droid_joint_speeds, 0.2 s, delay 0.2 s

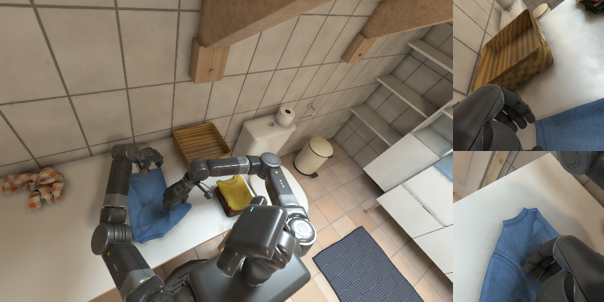R joints 81 27 -84 104 90 -62 -23, 394 24 59, 1 -8 -100, -11 99 -8, 36, tips 15 21 124, 21 72 125, 4 72 125, -12 73 122, -28 75 109. L joints 65 13 -38 62 70 -81 -50, 609 57 67, 5 -3 -100, -21 98 -4, 32, tips 15 -24 124, 21 -70 125, 4 -71 125, -12 -71 122, -28 -73 109. Torso joints 248. Base. Camera 30 235 994, 45 -47 -76, -48 -84 23

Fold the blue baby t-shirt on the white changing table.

[-0.07, 0.15, 0.09, 0.01, 0.22, -0.03, -0.39, 0.64, -0.001, -0.004, 0.000, 0.000, 0.000, 0.000, 0.000, 0.000, 0.000, 0.000, -0.005, 0.000, 0.000, 0.000, 0.000, 0.00, -0.05, -0.02, -0.03, -0.04, 0.03, 0.05, 0.70, 0.000, 0.000, 0.000, 0.000, 0.005, 0.000, 0.000, 0.000, 0.000, 0.000, 0.005, 0.000, 0.000, 0.006, 0.000, 0.000, 0.000, 0.000, 0.00]
